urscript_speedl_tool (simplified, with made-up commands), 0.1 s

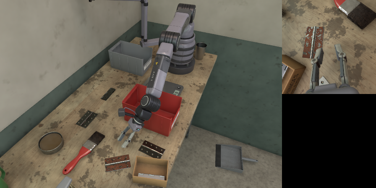R -75 707 507, -56 76 -32, -48 2 88, 27. Camera 763, 0 66 75, 100 0 0

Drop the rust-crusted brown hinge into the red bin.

speedl(in_tool([0.033, -0.097, 0.019, 0.48, 0.21, -0.63]), a=5)
rq_move(176)
